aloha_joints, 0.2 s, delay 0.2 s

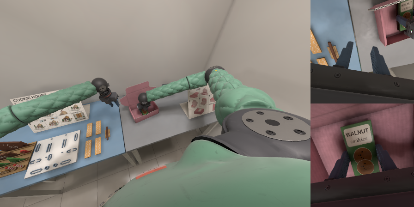R joints 64 49 -100 107 50 -63 72, 688 -225 35, 21 0 -98, -2 -100 0, 55. L joints 74 31 -92 105 75 -76 44, 706 -13 216, 0 -14 -99, -52 -85 12, 38. Torso joints 924. Base. Head -29 50. Camera 134 -40 828, 55 -31 -77, -49 -87 0
[1.288, 0.541, -1.597, 1.839, 1.317, -1.330, 0.767, 0.35, 1.112, 0.848, -1.744, 1.867, 0.872, -1.105, 1.254, 0.50, 0.924, 0.000, 0.000, 0.000, -0.507, 0.874]

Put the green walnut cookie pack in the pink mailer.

[1.288, 0.541, -1.597, 1.840, 1.317, -1.330, 0.767, 0.35, 1.113, 0.850, -1.742, 1.870, 0.874, -1.107, 1.253, 0.67, 0.924, 0.000, 0.000, 0.000, -0.507, 0.874]
